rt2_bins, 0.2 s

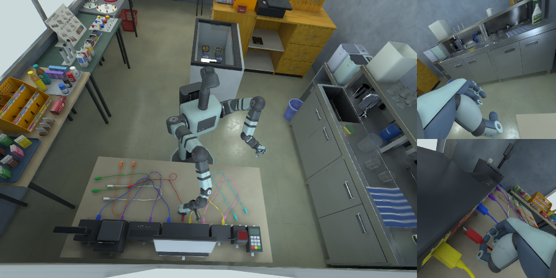R 556 -375 39, 16 -13 -98, -57 -82 1, 0, tips 14 31 91, 16 45 92, 6 38 54, -8 36 47. L 458 308 133, 42 -1 -91, 0 -100 1, 22, tips 14 -15 91, 13 -63 92, 6 -36 63, -8 -34 55. Base. Camera 795 -494 1336, -43 35 -83, 48 87 12

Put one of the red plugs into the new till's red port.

0 129 128 127 128 128 128 255 128 128 128 128 128 128 128 128 128 128 128 128 128 128 128 128 128 128 186 128 128 128 128 128 128 128 128 128 128 128 128 128 128 128
